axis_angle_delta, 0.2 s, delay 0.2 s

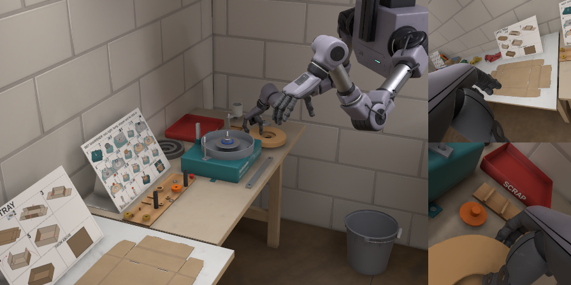R 362 -500 42, -12 11 -99, 75 -64 -16, 45, tips 15 14 125, 23 74 125, 5 73 125, -12 42 57, -28 39 52. L 592 425 528, 0 0 -100, -100 0 0, 96, tips 15 12 123, 26 -105 124, 5 -106 125, -16 -106 122, -40 -102 103. Base. Camera 1286 1891 1202, -26 -86 -43, -96 29 -1

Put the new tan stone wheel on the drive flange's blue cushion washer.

right position: 0.2 0.0 1.3; rotation: 0.68 0.74 0.01 1.1; gripper: 3.0; thumb: 0.4 3.9 -1.2; index: -0.2 -2.1 -0.5; middle: 0.0 -2.0 -0.7; ring: 0.0 0.1 -0.1; little: 0.0 0.0 0.0
left position: 0.0 0.0 0.0
base: 0.0 0.0 0.0
